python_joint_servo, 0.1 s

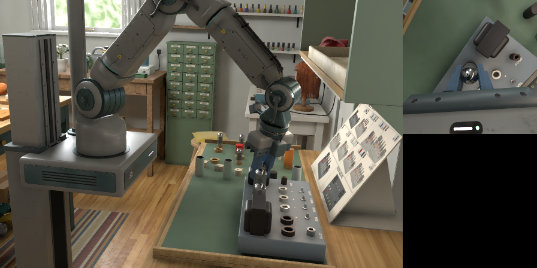R joints 20 36 6 99 5 58 -151, 531 -100 108, -17 18 -97, 73 69 0, 28. Torso joints 567. Base. Camera 545 -1118 496, -16 95 -28, 98 17 4
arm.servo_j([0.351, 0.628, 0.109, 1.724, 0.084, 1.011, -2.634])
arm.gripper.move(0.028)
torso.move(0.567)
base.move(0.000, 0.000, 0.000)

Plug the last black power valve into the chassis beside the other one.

arm.servo_j([0.349, 0.627, 0.109, 1.723, 0.085, 1.015, -2.632])
arm.gripper.move(0.043)
base.move(0.000, 0.000, 0.001)
